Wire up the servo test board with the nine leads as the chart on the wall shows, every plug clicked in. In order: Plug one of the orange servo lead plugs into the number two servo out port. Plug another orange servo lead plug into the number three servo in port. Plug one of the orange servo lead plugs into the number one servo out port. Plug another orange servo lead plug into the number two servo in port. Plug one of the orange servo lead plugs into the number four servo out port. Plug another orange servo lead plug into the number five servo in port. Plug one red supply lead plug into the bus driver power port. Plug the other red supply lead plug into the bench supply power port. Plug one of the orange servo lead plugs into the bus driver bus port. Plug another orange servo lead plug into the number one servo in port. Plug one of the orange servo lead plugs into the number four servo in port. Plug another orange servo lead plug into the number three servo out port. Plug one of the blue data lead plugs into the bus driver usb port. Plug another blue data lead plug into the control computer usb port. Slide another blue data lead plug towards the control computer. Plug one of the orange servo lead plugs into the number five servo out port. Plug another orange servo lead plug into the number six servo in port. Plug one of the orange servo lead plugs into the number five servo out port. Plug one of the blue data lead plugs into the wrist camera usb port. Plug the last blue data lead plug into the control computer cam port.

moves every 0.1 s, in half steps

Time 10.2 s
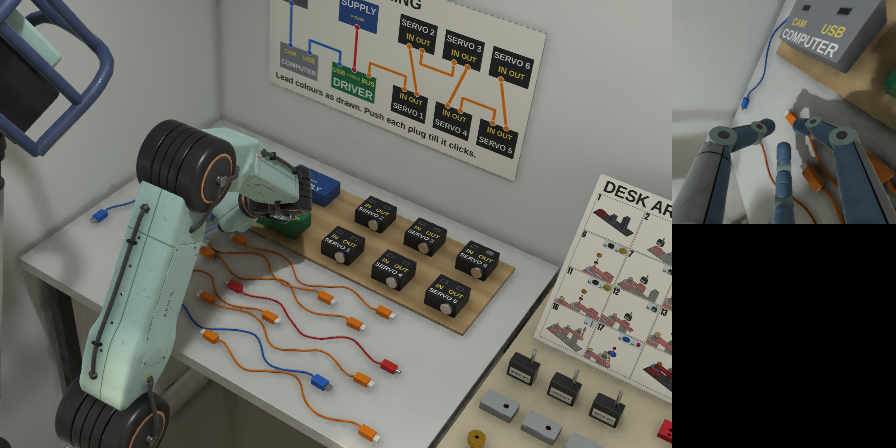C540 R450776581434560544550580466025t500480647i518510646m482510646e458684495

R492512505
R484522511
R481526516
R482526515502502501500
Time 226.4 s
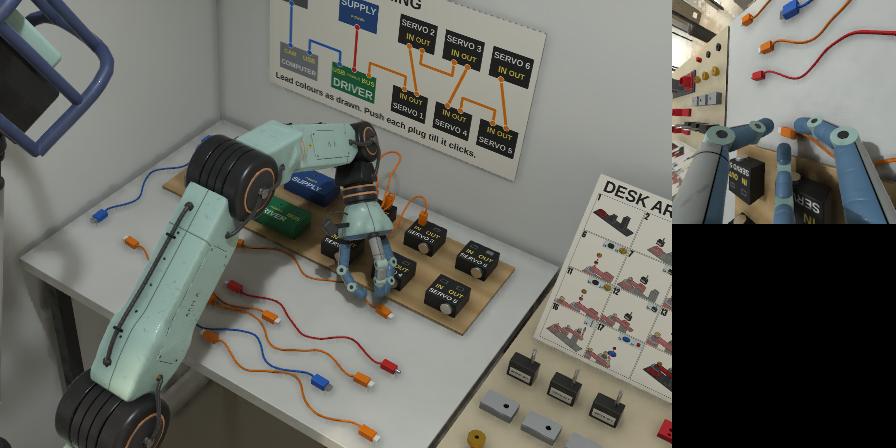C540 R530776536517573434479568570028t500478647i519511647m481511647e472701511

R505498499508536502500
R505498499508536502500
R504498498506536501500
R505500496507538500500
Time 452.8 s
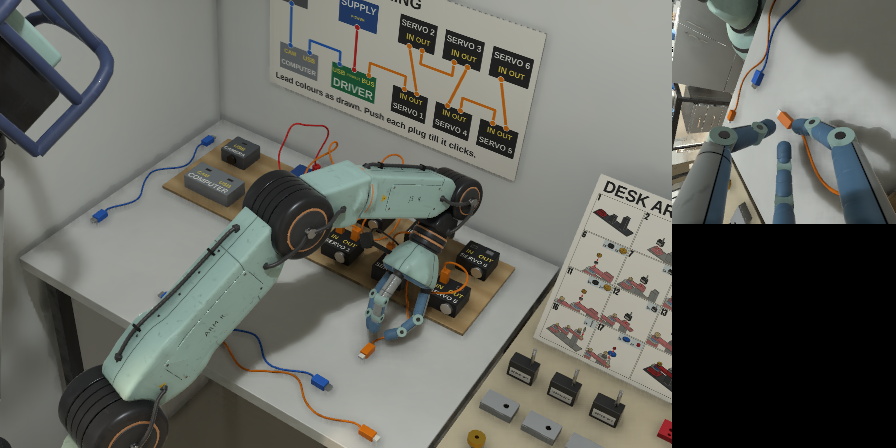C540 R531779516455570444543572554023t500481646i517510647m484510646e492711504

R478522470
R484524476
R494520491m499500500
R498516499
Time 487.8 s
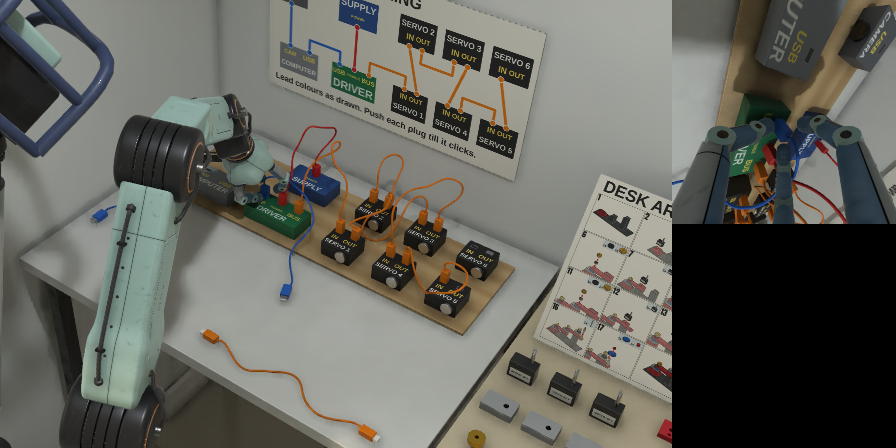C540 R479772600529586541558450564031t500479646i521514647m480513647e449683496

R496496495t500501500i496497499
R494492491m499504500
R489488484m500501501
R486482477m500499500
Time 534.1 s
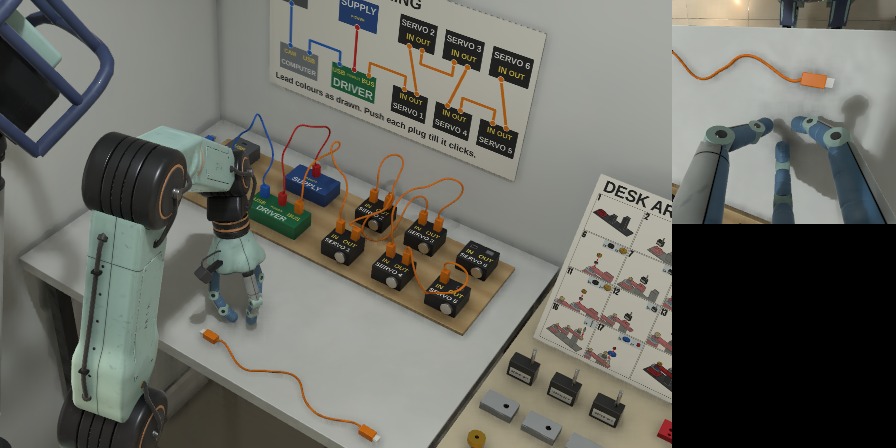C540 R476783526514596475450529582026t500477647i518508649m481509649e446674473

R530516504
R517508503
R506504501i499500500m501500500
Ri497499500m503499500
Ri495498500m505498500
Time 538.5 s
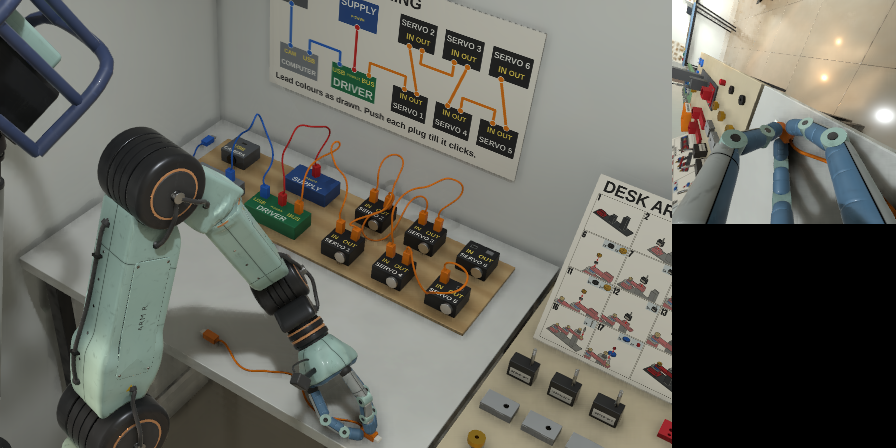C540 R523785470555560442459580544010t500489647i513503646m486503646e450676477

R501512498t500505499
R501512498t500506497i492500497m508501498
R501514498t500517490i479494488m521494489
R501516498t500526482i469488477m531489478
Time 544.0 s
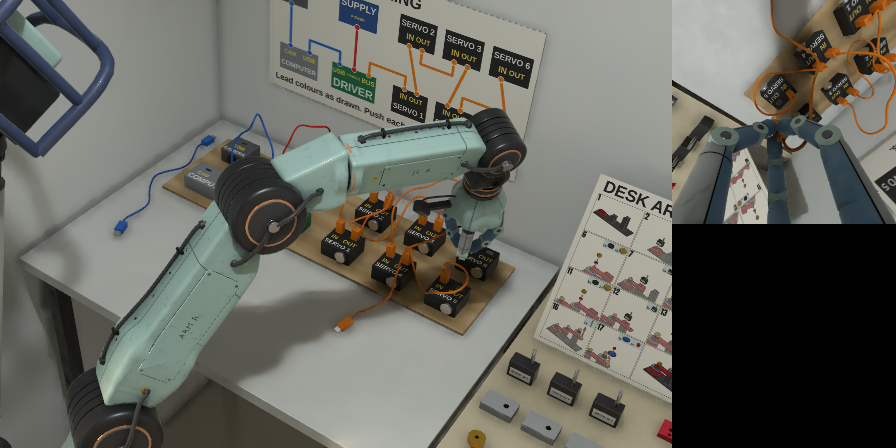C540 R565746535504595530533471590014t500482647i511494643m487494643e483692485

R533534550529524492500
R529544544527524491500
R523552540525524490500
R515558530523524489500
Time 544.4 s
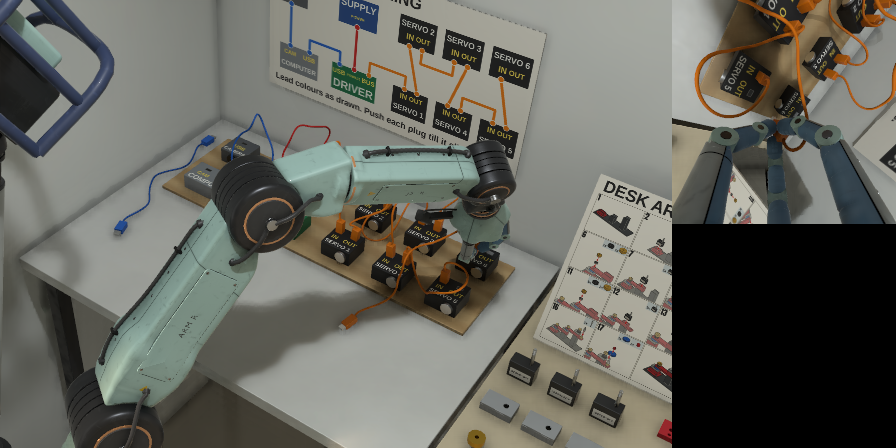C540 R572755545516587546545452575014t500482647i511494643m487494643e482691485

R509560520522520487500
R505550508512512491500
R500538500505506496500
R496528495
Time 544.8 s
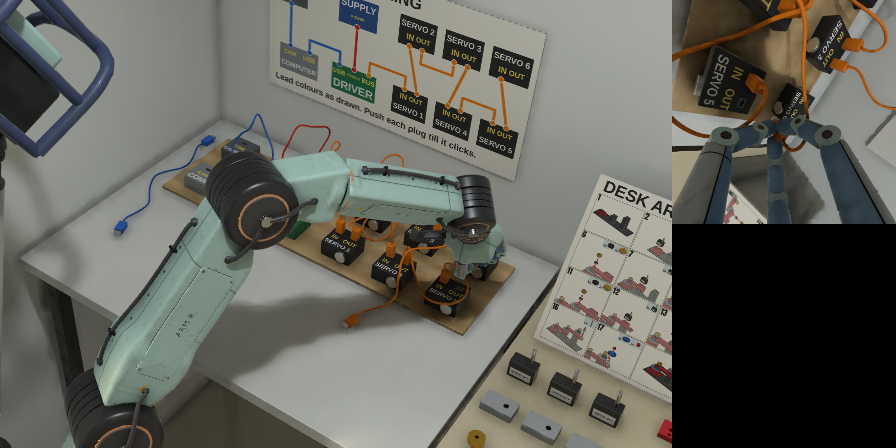C540 R573765547524582551548444567014t500482647i511494643m487494643e480690485

R493520493
R489512487
R485506482
R484502481
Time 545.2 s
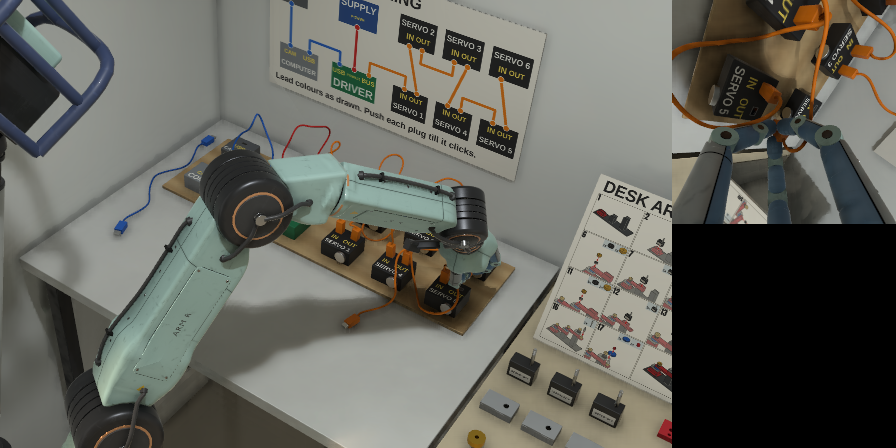C540 R570767544524582551548444567014t500482647i511494643m487494643e478689485

R485500482
R488500485
R492500490
hold
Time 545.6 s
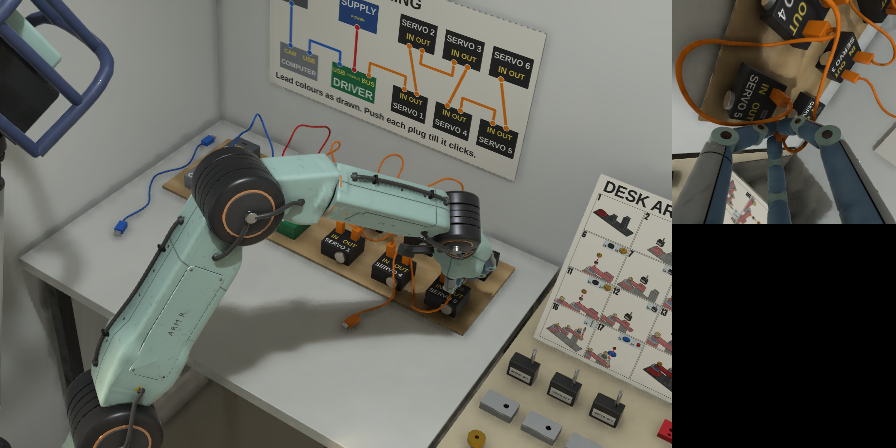C540 R568767542524582551548444567014t500482647i511494643m487494643e476687483

hold
hold
R495506497494504494500
R491512495490508489500
R492510498491506492500
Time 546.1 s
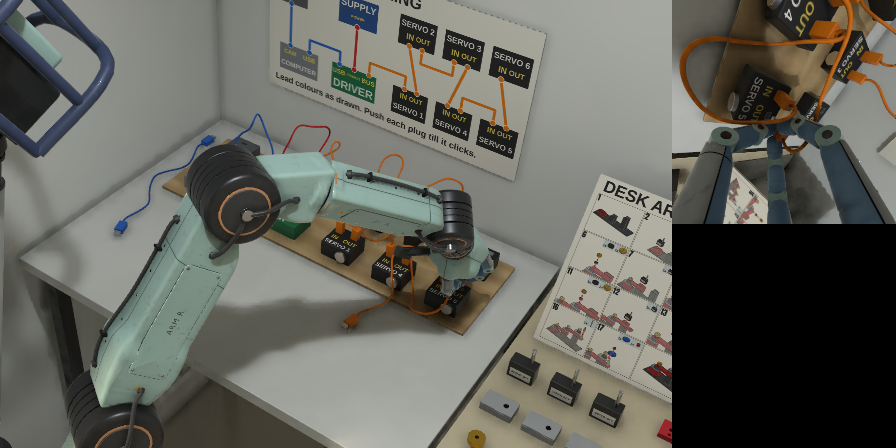C540 R567768541529583547548445568014t500482647i511494643m487494643e473686483

R497510498497502498500
R500510500
R500510500
R500510500
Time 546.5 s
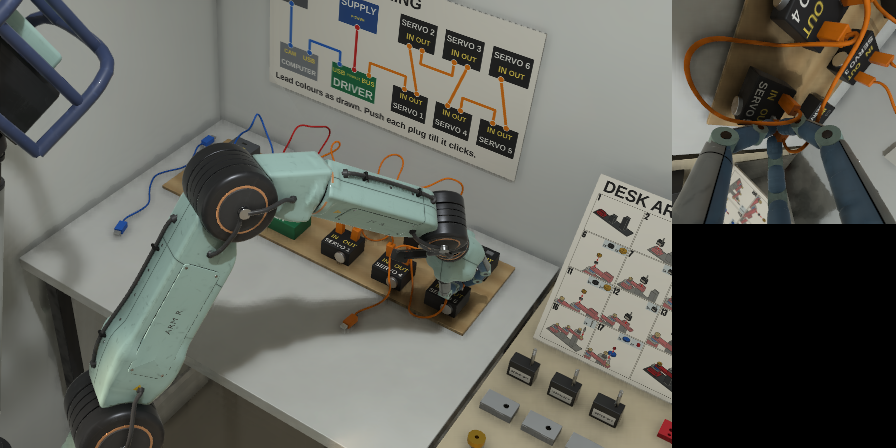C540 R567770541530584546548445568014t500482647i511494643m487494643e473686484

R500510500
R500510500
hold
hold
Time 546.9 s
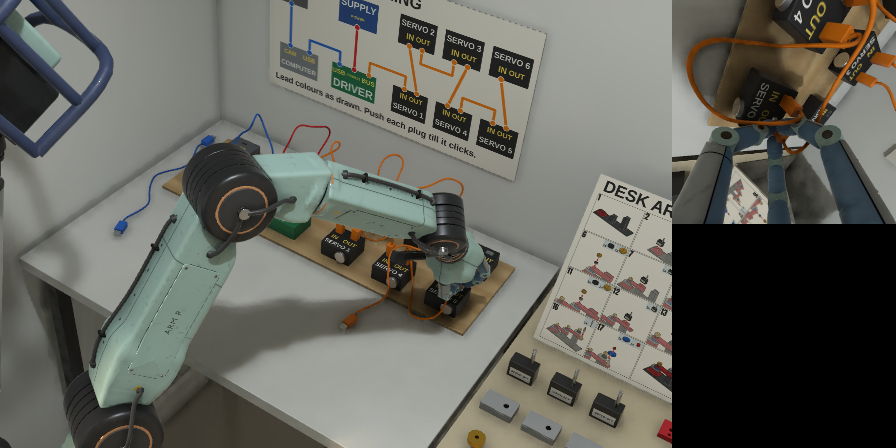C540 R567770540530583546548445568013t500482647i510494643m487495643e473686484

R501514503
R501518503
R500522500
R502524501
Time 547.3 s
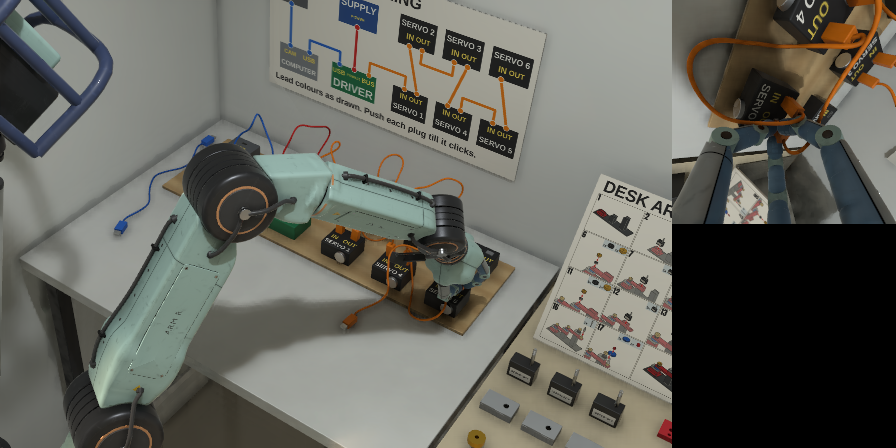C540 R567771540531583546548445568013t500482646i511494642m488495643e474686484

hold
hold
R500514504495500501500
R501512503491500504500
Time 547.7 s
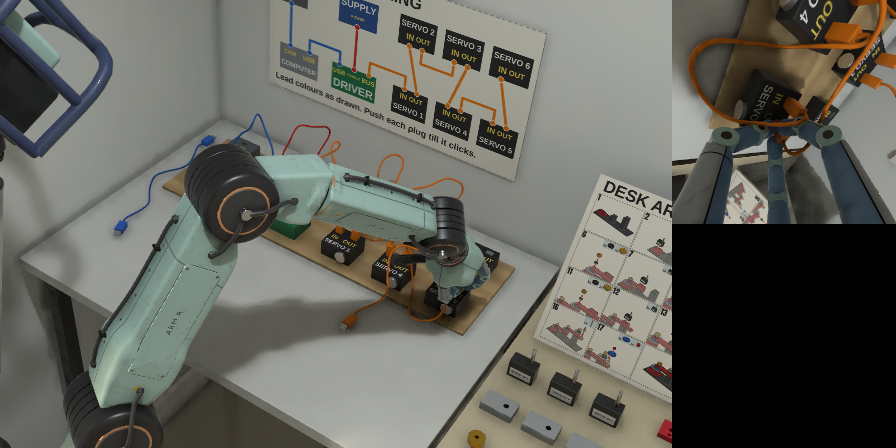C540 R567772540530584545548446569013t500483646i510495642m487495643e474686484

R501510505489500507500
R501512505485500509500
R502512504485500509500
R501514503486500508500
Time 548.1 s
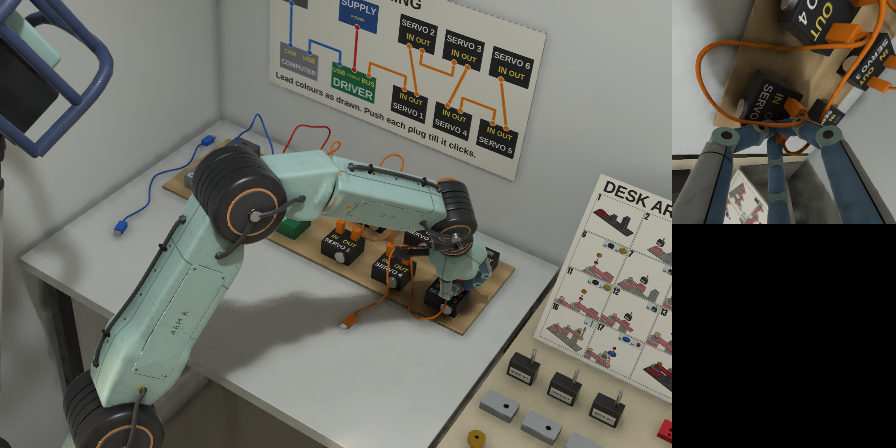C540 R567772541525589538551455573013t500483646i510495642m487495643e477688486

R501518503
R499522502496500502500
hold
R500522500
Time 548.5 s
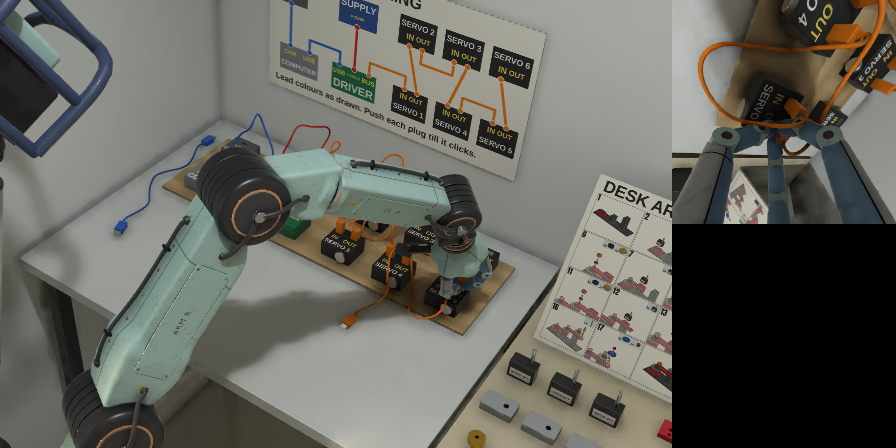C540 R567772541523591535552458574012t500483646i510495642m487495643e478689486

Rt500502500
Rt500503500
R500520500t500504500
R500514500499500502500
R502510501502500504500
R503508499506500506500
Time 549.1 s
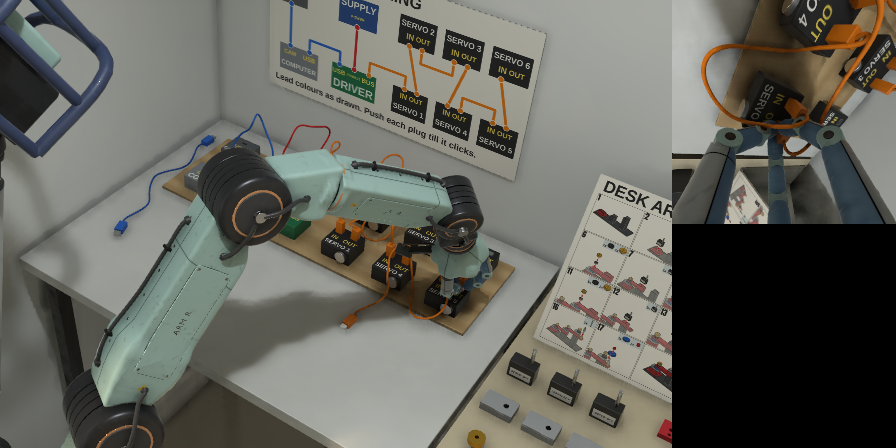C540 R567772540522591536553458574011t500485647i510496642m487495643e478689486

R504508498509500505500
R503512499507500504500
R502516501
R502520501
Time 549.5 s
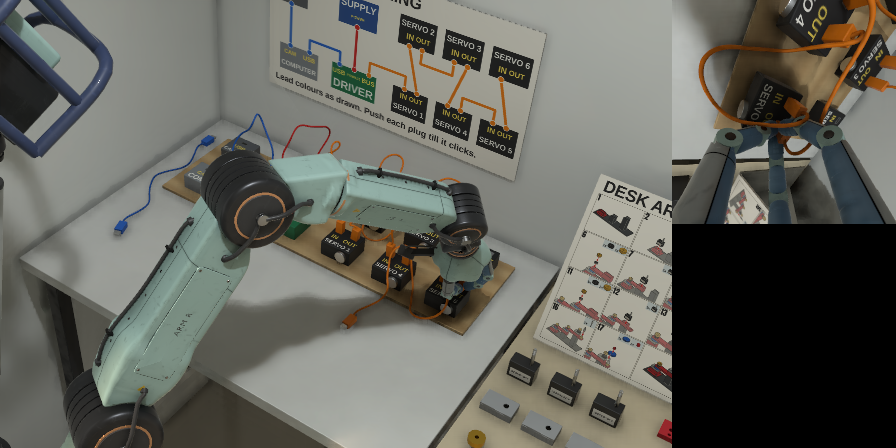C540 R567772540520589540553456572011t500485647i511496643m488496643e479690486

R502522501
hold
hold
R503514502t500495500i506513504m493511504
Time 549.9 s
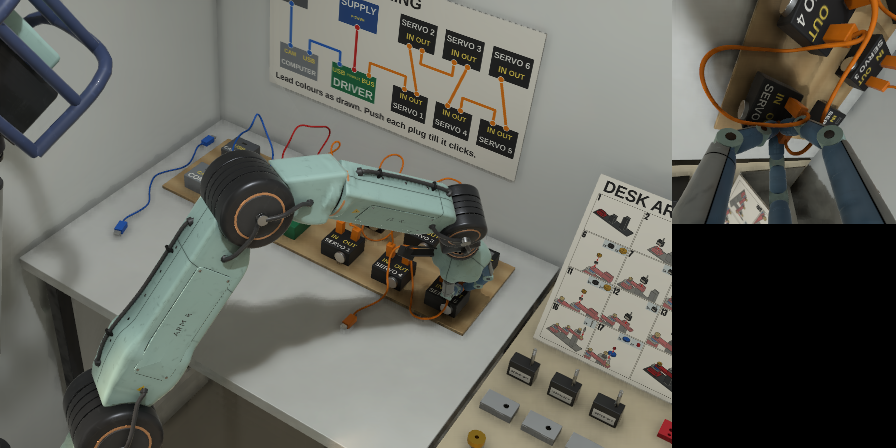C540 R567772540520589540553456572010t500485647i511496643m488496643e479690486

R503508502i509516505m491514505
R502506504t500494499i509518505m490515505
R502500504t500496500i509514503m495511502
R502500501t500496501i505509502m501503500
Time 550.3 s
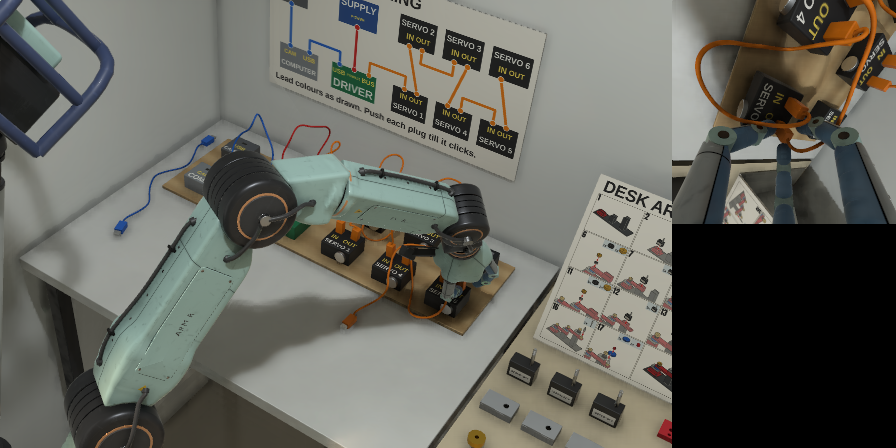C540 R568773540519590540554456572029t500481645i520514648m480512647e479690486

R501498498m503499500
R500496496i500502500m503497499
R499492495i499499500
R498484492t500499501i498497499
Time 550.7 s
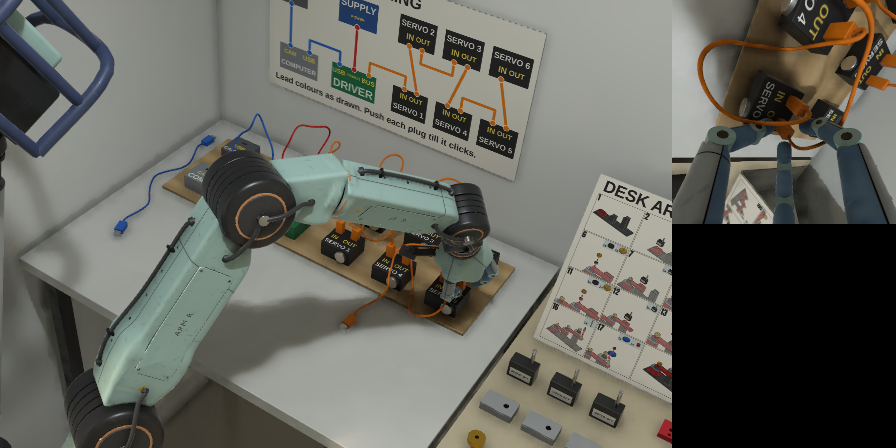C540 R568772539519590540554456572029t500479647i520516648m483510646e479690485

R498474487t500501500i497496499
R495460485496500502500t500502500i497496499
R489448484491498506500i497496499
R482444487481494512500i498496499
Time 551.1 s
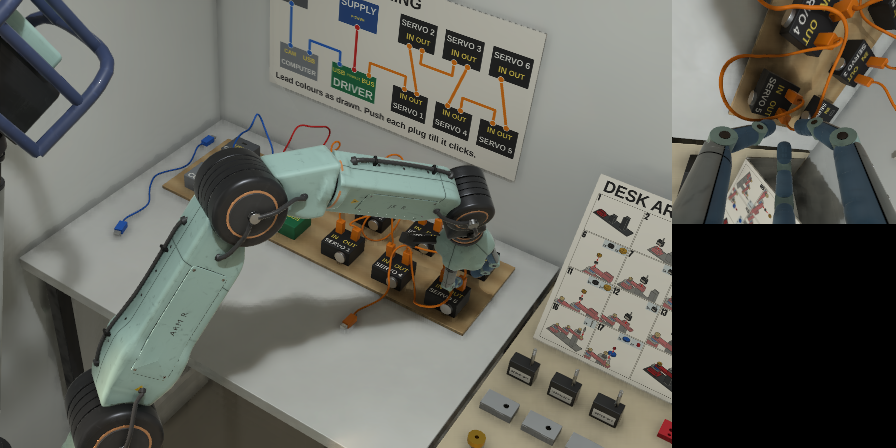C540 R566762536516592536554461575024t500481647i517511647m483510646e477688484

R478446489472492516500
R470452491469492516500
R460458492469492516500
R451468496466492517500
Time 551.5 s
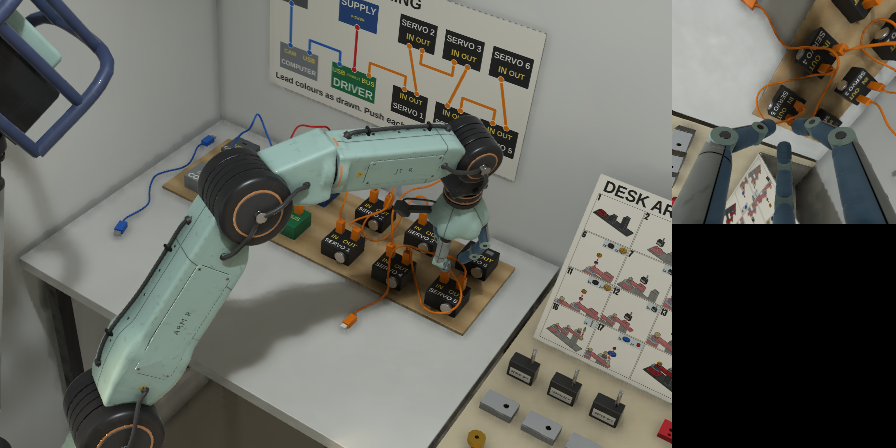C540 R558752533503599515553485584023t500481647i517509646m483510646e478689486

R445482497466490517500
R442496502466490517500
R439506505466490517500
R440518506465490516500
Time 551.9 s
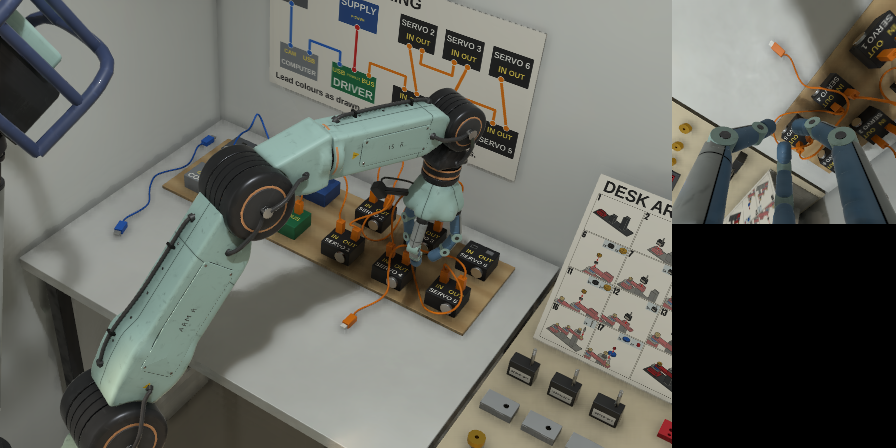C540 R545752533491599491547512588023t500481647i517509646m483510646e478692491

R444526508466490514500
R445534509466490514500
R448538508467490515500
R454542507468490513500
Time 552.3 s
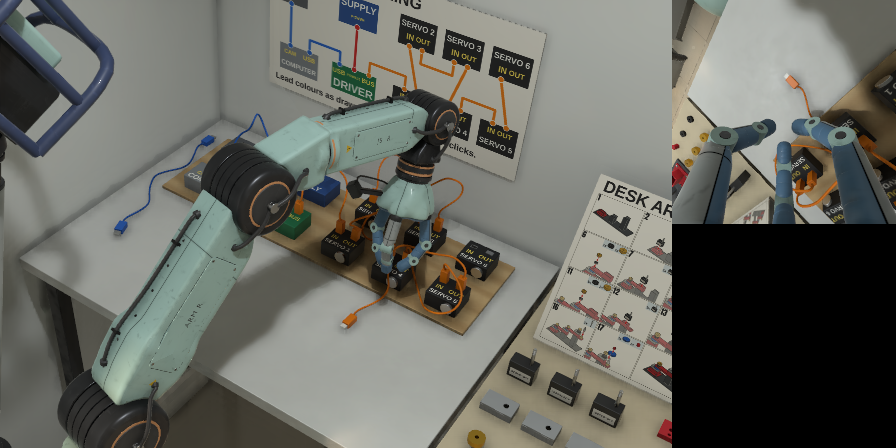C540 R533759534483592466538538584023t500481647i517509646m483510646e478696498

R456546506467490512500
R462550505467490512500
R467554504467490512500
R471558501465490511500
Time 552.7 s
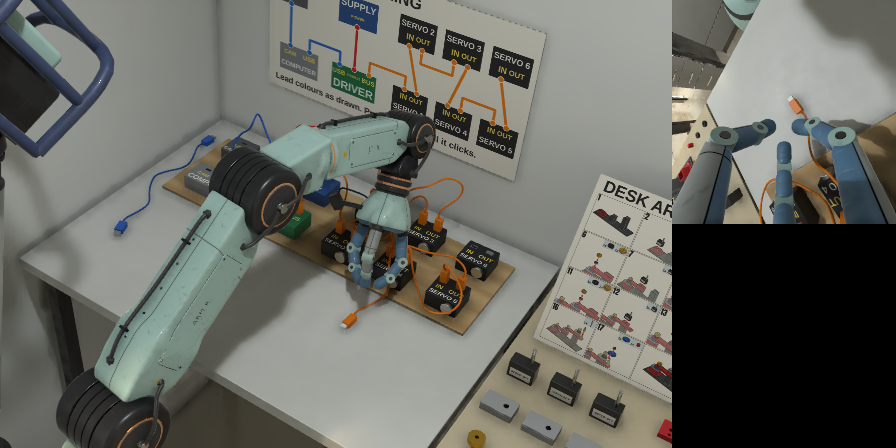C540 R525770534479579443527561574023t500481647i517509646m483510646e480704507

R477556500468492511500
R485548498480494506500
R492536498492496502500
R498520496
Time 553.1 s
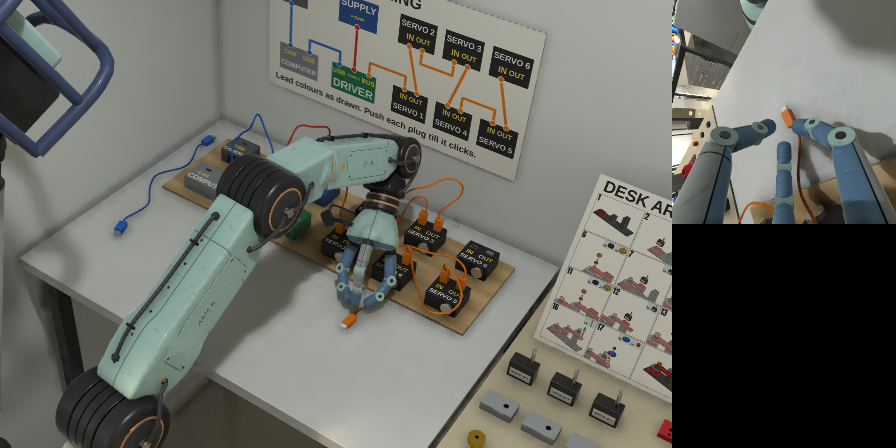C540 R522779533478570432522572566023t500481647i517509646m483510646e481711514

hold
hold
hold
R493508481t500499500i501501500m499500500
R488518467
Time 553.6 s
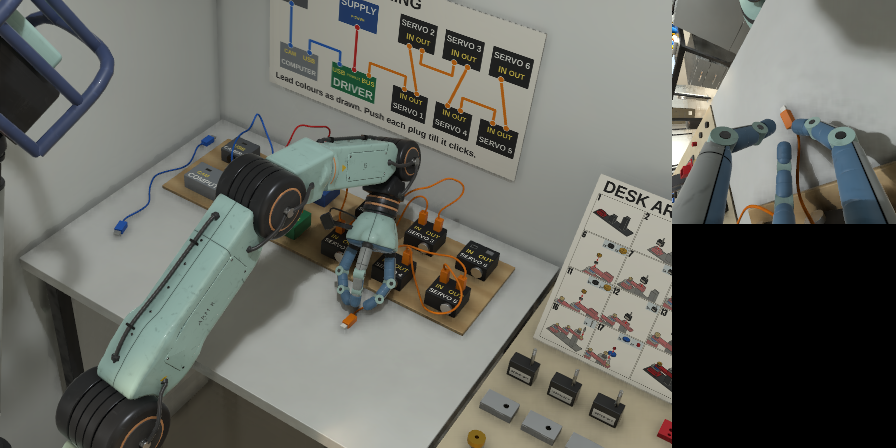C540 R522780532478570432522572566023t500481647i517509646m483510646e481710513

R491520473t500499500
R496520488
R499514497
R500508500
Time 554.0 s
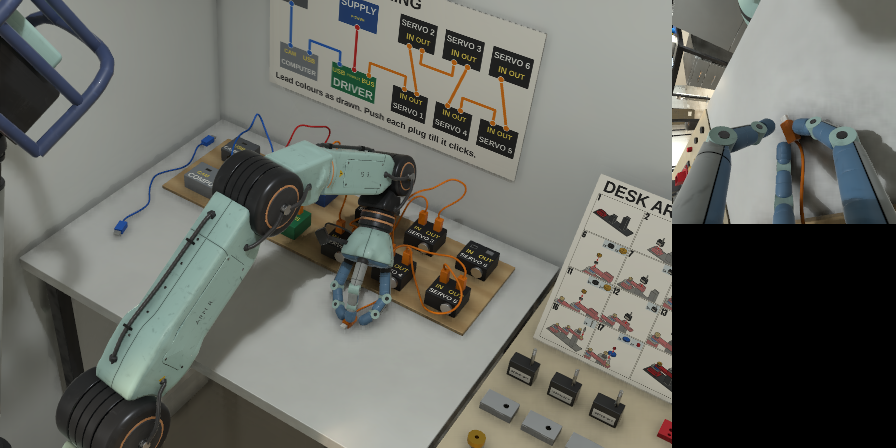C540 R521784528478570432522572566024t500480647i518510646m483509646e481708512

hold
Ri500502501m500502501
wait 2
Rt500505500i496500501m504500501
R500504500i496499501m504499501
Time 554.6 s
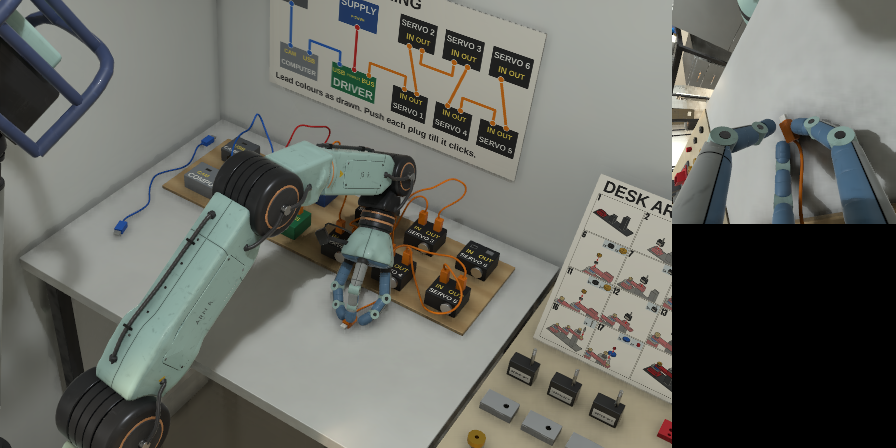C540 R521784528478570432522571567020t500482647i516508647m484508647e481708512

R500506500t500505500i495499500m505499500
R500508500t500505500i495499500m505499500
R499508497t500505500i499502500m501502500
R499510497t500505500
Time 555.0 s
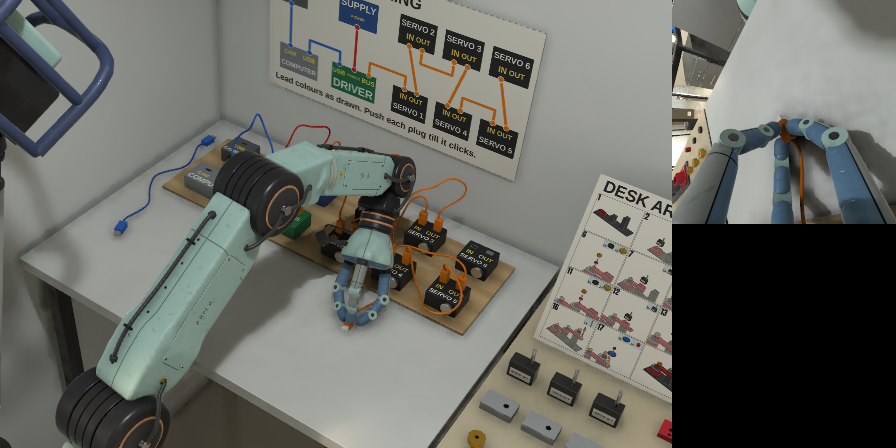C540 R521785528478570432522571566011t500488647i514504646m486504646e481708512

R501512498t500505500
R500514500t500504498i493500498m507500498
R498516499t500515491i480494490m519493490
R499516497t500521486i474490483m526490483
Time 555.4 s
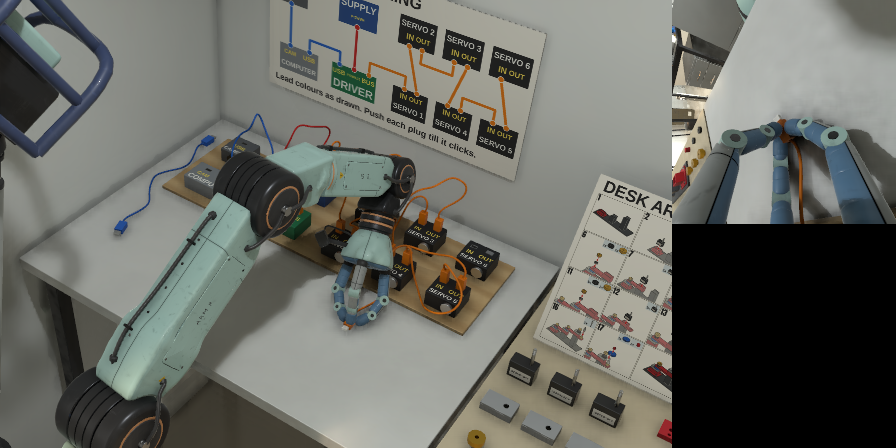C540 R521785528478570432522572566009t500489647i513502645m488502645e481709512

R501516498t500521487
Rt500521487i474491483m525491483
Rt500522487i473490482m526490482
R501514498502498501500t500523486i473490481
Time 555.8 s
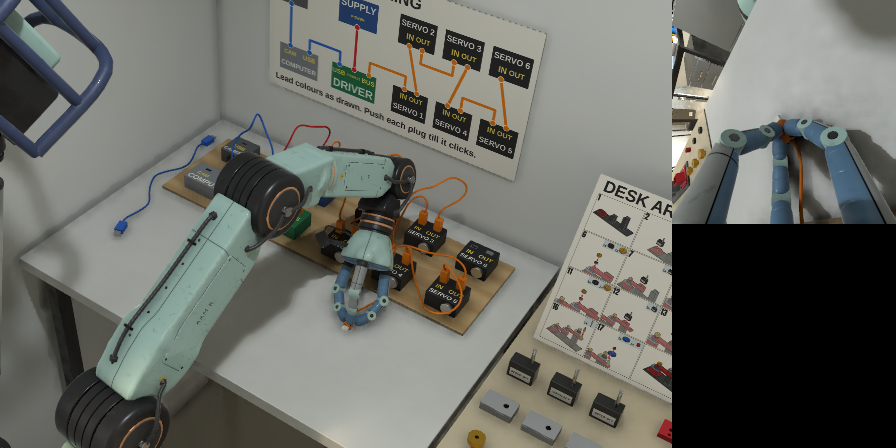C540 R521785528478569431522572566008t500489646i513502645m488501645e481709512

Ri472489480m527490480
Rt500524485i471489480m528489480
Rt500507495i471489479m529489479
Rt500488499
Rt500490498
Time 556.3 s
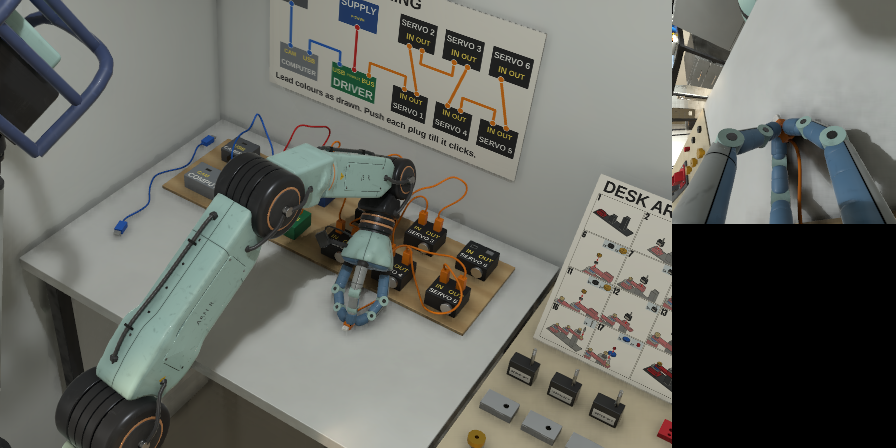C540 R521786529478569431521572566010t500485646i513499644m489498644e481710513

Rt500489498i470493480m528493481
Rt500495500i470498482m527497483
Rt500502501
R500502500
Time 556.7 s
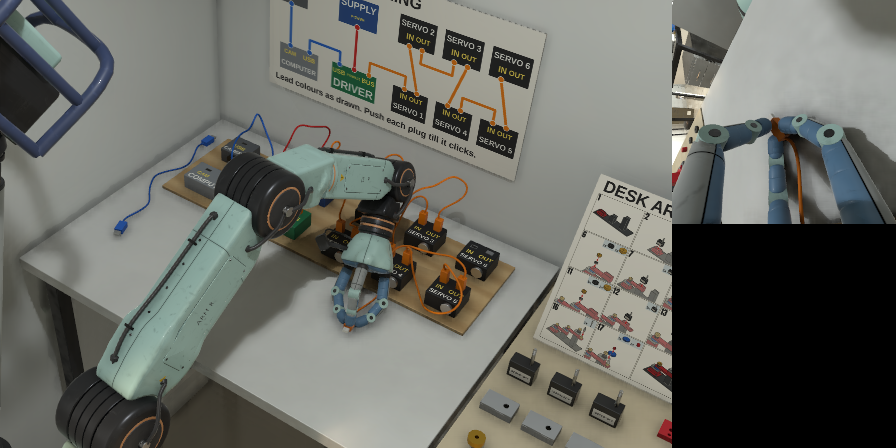C540 R521787528478570432521572566017t500476645i513495643m489495643e481709512

hold
Rt500507501
Rt500512500
Rt500512500
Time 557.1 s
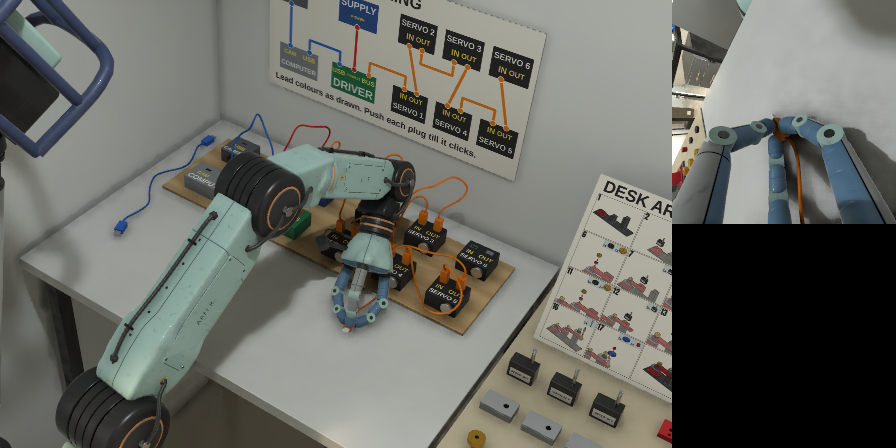C540 R521787528478570432521572566014t500480647i513495644m489496643e481709512

Rt500515498
Rt500517494i470496481m527495482
Rt500509496i485503495m512503496
Rt500519490i480498490m518498491
Rt500528483i469491478m529491479
Rt500531480i465489472m533489473
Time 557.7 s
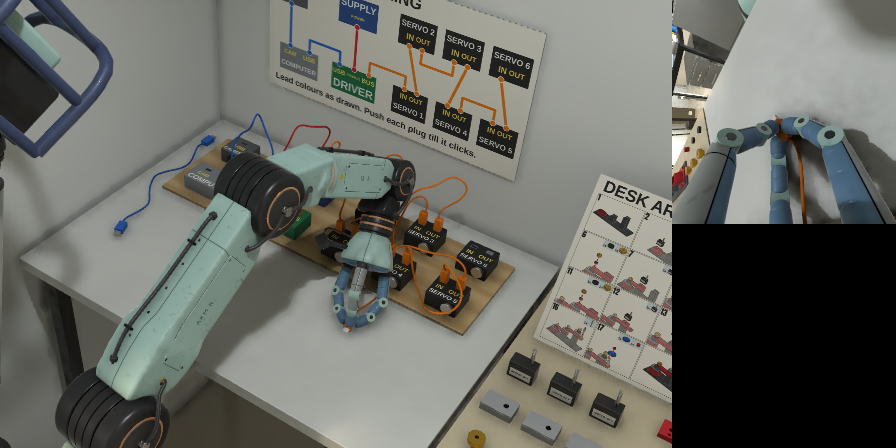C540 R521786528478569431521572566010t500485647i513498645m489498644e481709512

hold
R501510503t500528482m533489474
Rt500527483i465489472
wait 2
Rt500492499m533489473
Rt500488499
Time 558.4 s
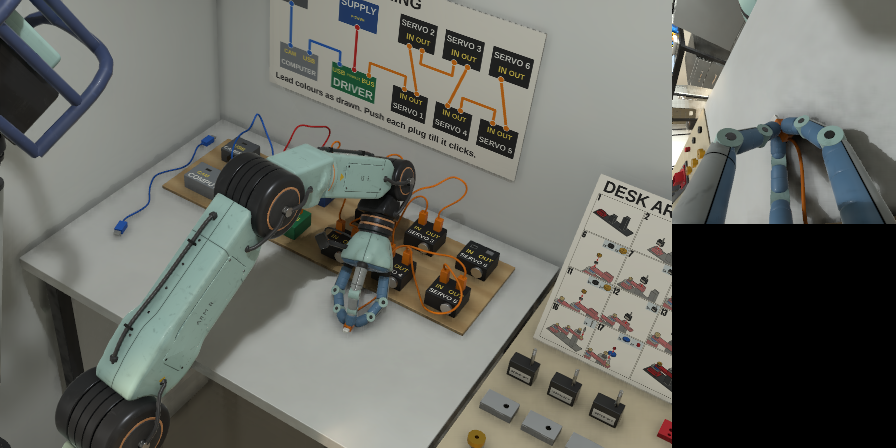C540 R521786528478569431521572566010t500485646i513497645m489498644e481709513

Rt500489498i464490472
Rt500490500i464495474m533494476
Rt500497501m533496477
Rt500505502i465498475
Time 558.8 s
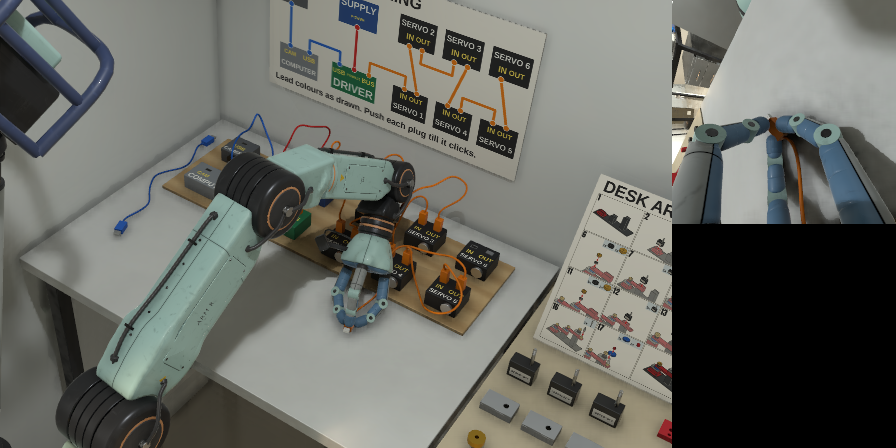C540 R521787528478570432521572566021t500472645i513492643m489493642e481709512

hold
hold
Rt500511499
Rt500515497
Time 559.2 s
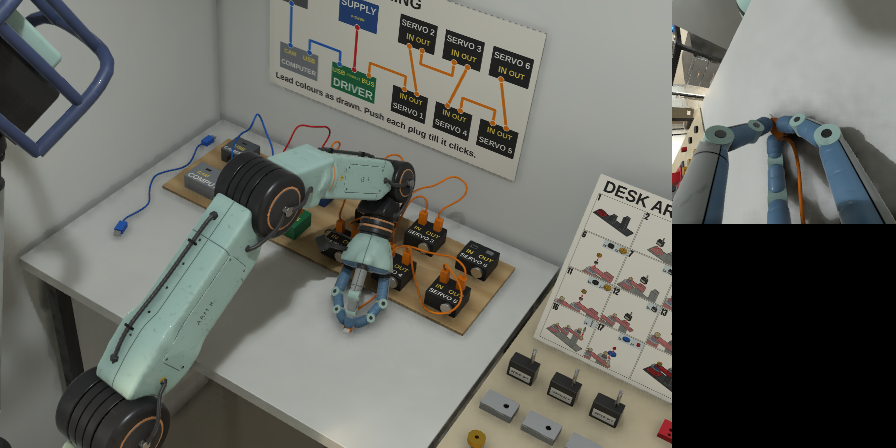C540 R521787528478570432521572567018t500477647i512492643m489493642e481709512

Rt500519494
Rt500521491
R499502502t500521489i465495474
R501494503t500518489m533493475
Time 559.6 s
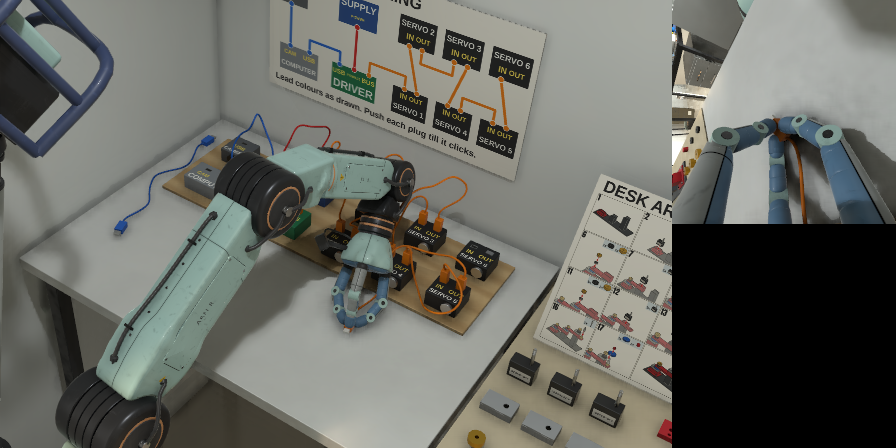C540 R520787528478569431521572566013t500481647i512495644m489496643e481709512

R501484503
R500474500
R501468498
R500464500
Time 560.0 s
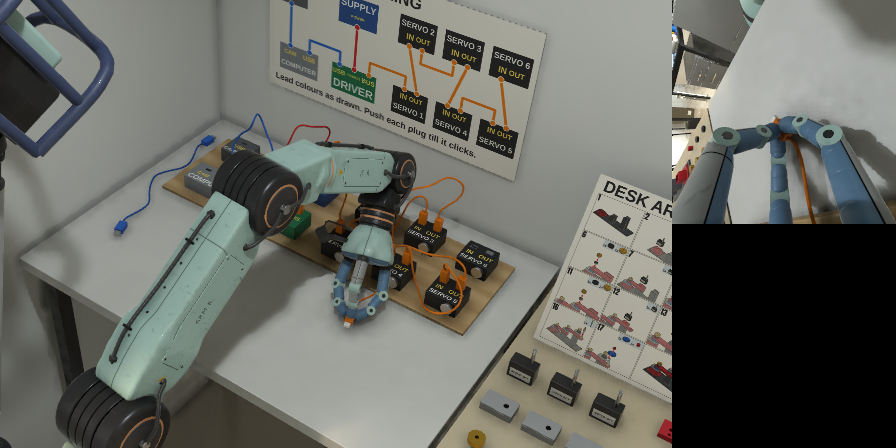C540 R521781528478570432521572567009t500487643i513495644m490497644e480707511

R500466500
R500478500
hold
hold
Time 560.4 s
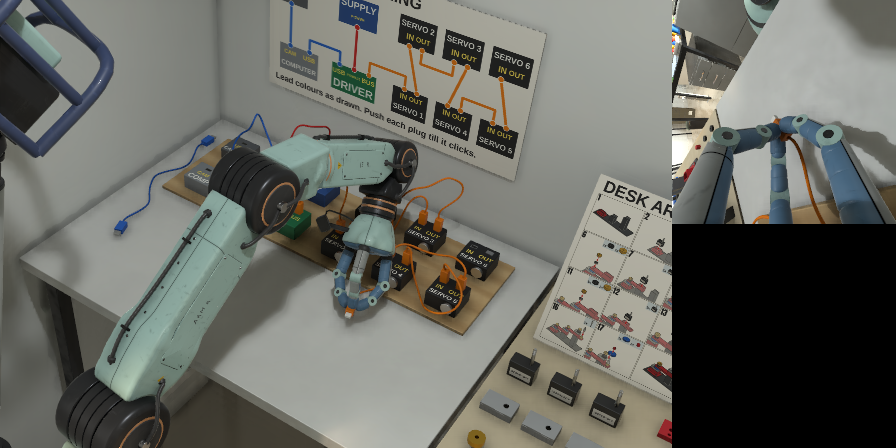C540 R521777528478570432521572567009t500487643i513495644m490498644e479706510

hold
R503468502512504496500
R509436505527506491500
R518422509533508488500
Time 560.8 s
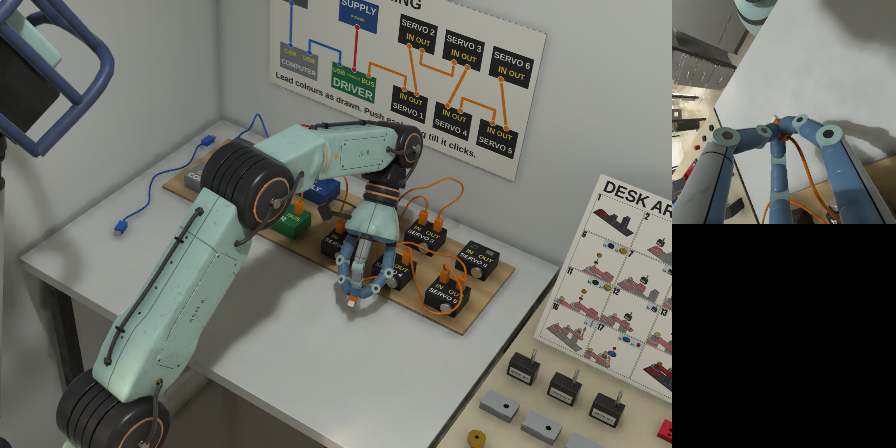C540 R522768529480579442526561574009t500487643i513495644m490498644e477701506

R527426517532508489500
R537432525533508488500
R543438529534508486500
R548446532533508485500
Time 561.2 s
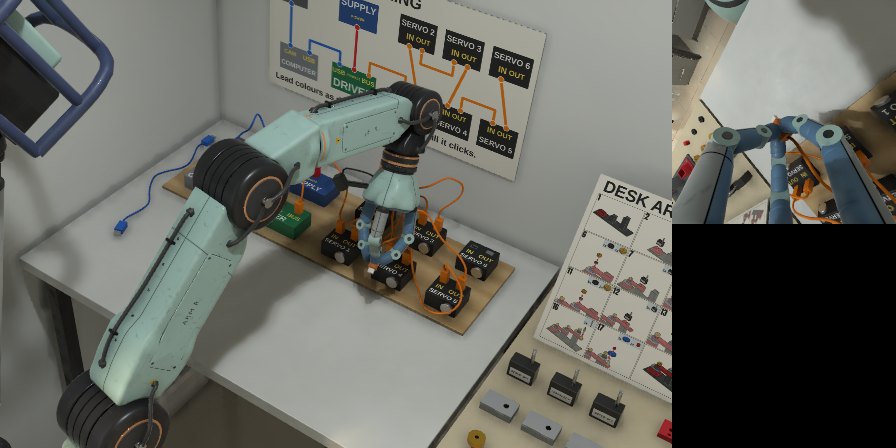C540 R530754535486592464536538585009t500487643i513495644m490498644e476695500

R554454535532508487500
R558460540533508485500
R559468541531508484500
R561476542532508482500
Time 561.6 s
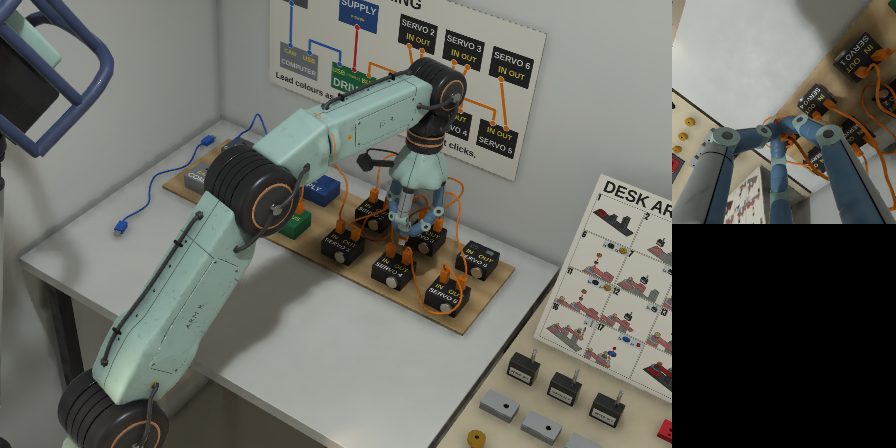C540 R543746545495599487544513589009t500487643i513495644m490498644e479697498

R563482543532508482500
R563488543532508482500
R564498544532508482500
R564506544533508480500
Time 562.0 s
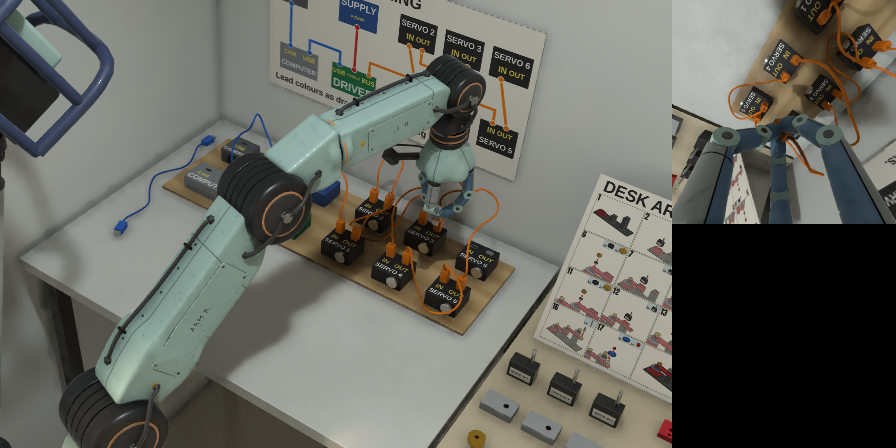C540 R557744554508599511549487586009t500487643i513495644m490498644e484699498

R563516543531508479500
R560528544531510479500
R555540541531510479500
R548552536531508477500
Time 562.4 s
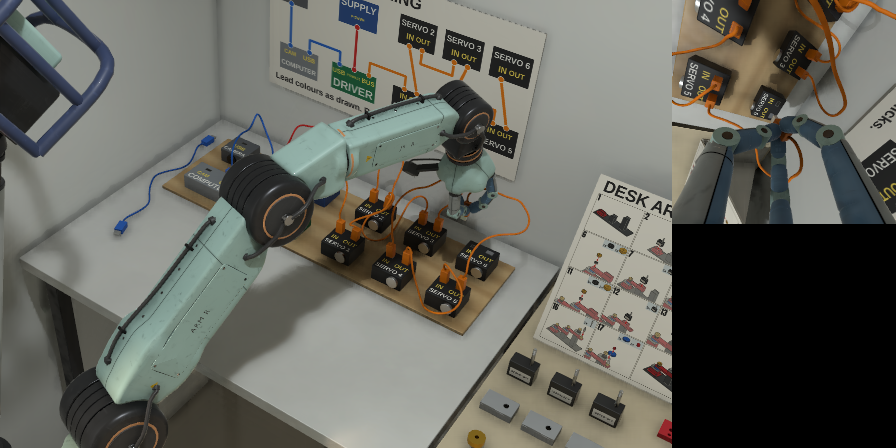C540 R570750564524592531551461577008t500488643i513495644m490498644e484699496

R539562528531508477500
R528570519530508478500
R515570509523508481500
R505558503515506488500
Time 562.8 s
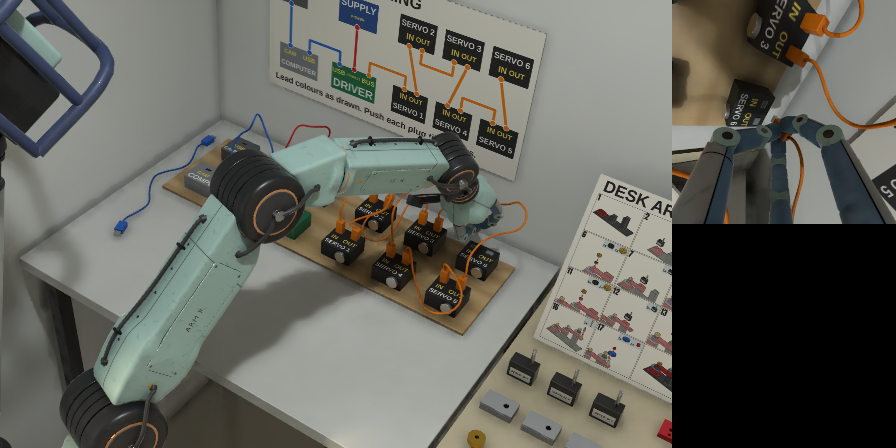C540 R577763568539580546548440565008t500488643i513495644m490498644e481696495

R500540500
R500520500
R500508500
hold
